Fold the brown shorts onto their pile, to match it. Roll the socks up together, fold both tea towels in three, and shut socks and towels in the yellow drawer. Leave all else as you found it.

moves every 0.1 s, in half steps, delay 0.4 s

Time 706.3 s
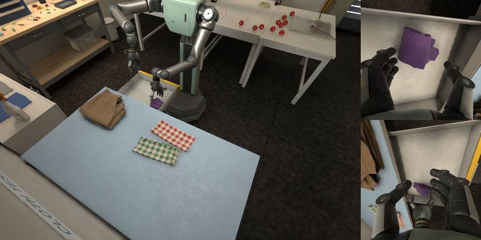C552 R404716546490598482547521586039t500471645i523528646m500528647r477528647e374634620 L448760508491598481453479414103t500561645i523441647m500441647r477441647e524704558

R507498509 L507498509 B504500500
R508498514 L508498514 B507500500
R509500517 L510498515 B510500501
R511500521 L512500519 B512500501
R514498523 L513500524 B513500501
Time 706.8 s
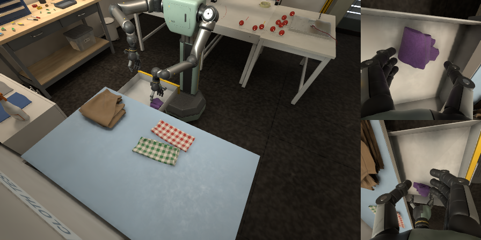C552 R405715547490598481547521586039t500471645i523528646m500528647r477528647e373634619 L448760508491598481453479414103t500561645i523441647m500441647r477441647e524705558

R515498525 L514498527 B514500500
R517498526 L516496528 B515500501
R517498526 L515498525 B514500501
R513498524 L513498522 B513500501
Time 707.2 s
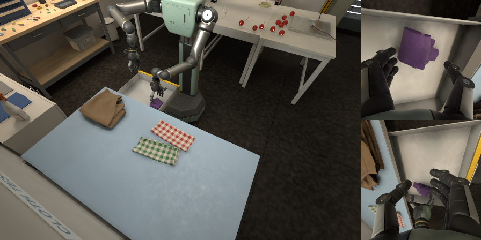C552 R404716546490598481547521586039t500471645i523528646m500528647r477528647e370635617 L448760508491598481453479414103t500561645i523441647m500441647r477441647e522707558

R512498523 L513498522 B512500500
R512498519 L511498521 B510500500
R511498513 L508498514 B508500500
R507498509 L507498509 B505500501
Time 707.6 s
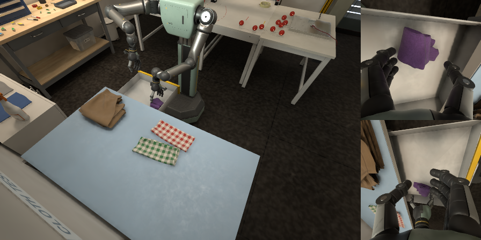C552 R404716546490598481546521586039t500471645i523528646m500528647r477528647e366635613 L448760507491598481453479414103t500561645i523441647m500441647r477441647e519711559

R504498505 L504498505
hold
hold
hold
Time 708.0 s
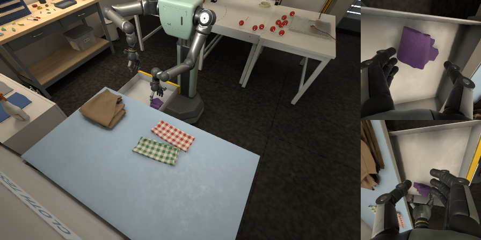C552 R404716546490598481546521586039t500471645i523528646m500528647r477528647e364635611 L448760507491598481453479414103t500561645i523441647m500441647r477441647e518712560

R503498499 L503498499
hold
hold
hold
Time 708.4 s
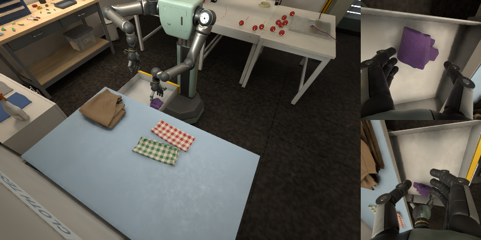C552 R404715546490598482546521586039t500471645i523528646m500528647r477528647e364635611 L448760508491598481453479414103t500561645i523441647m500441647r477441647e518712560

hold
hold
hold
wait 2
L502494497493500503500
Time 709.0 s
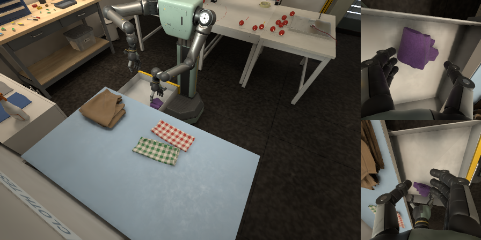C552 R404715546490598482546521586039t500471645i523528646m500528647r477528647e364635611 L448760507491598481453479414103t500561645i523441647m500441647r477441647e518712560

L502490497486500508500
L503488495481500512500e575506457
L500488496477500514500e587496440
L500486496475500515500
L499486497474500517500
L499486497474502517500
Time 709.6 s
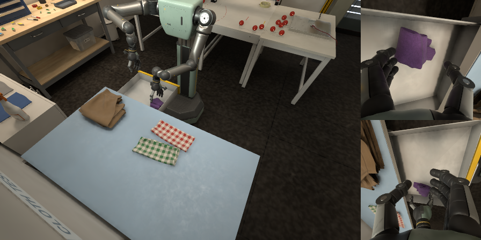C552 R404715546490598482546521586039t500471645i523528646m500528647r477528647e364635611 L447758506486595472455469416103t500561645i523441647m500441647r477441647e527713555

L500488496476502516500
L500490496481500512500
L503494499488500509500
L502496501494502506500
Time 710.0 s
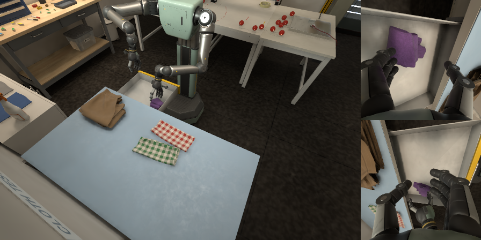C552 R404715546490598482546521586039t500471645i523528646m500528647r477528647e364635611 L447756506476586454459449425103t500561645i523441647m500441647r477441647e545706537

hold
L502498501
L502500501500500500500
hold
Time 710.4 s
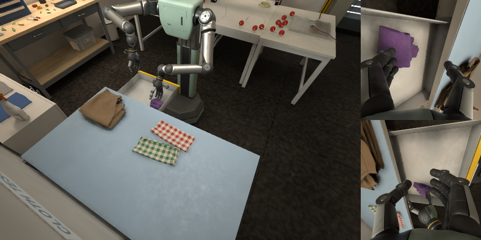C552 R404715546490598482546521586039t500471645i523528646m500528647r477528647e364635611 L447754505470579446462439431103t500561645i523441647m500441647r477441647e550697526

L502498501
Le488486486
Le478468470
Le472460465
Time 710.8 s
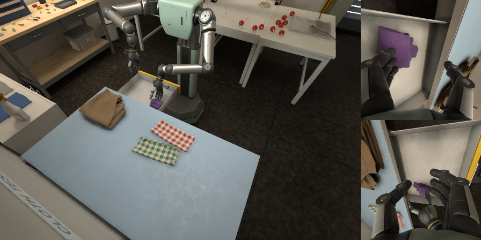C552 R404715546490598482546521586039t500471645i523528646m500528647r477528647e364635611 L446755505470579446462438431103t500561645i523441647m500441647r477441647e550697526

Le468456464
L501498503e465452465
Le463450468
Le459444468
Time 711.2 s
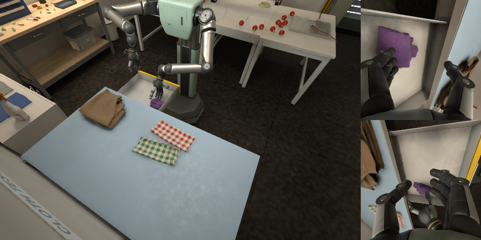C552 R404715546490598482546521586039t500471645i523528646m500528647r477528647e364635611 L447754505470579446462438431103t500561645i523440647m500441647r477441647e547691521

Le456440469
Le451434473
L502498501501500498500e449432476
Le446428481
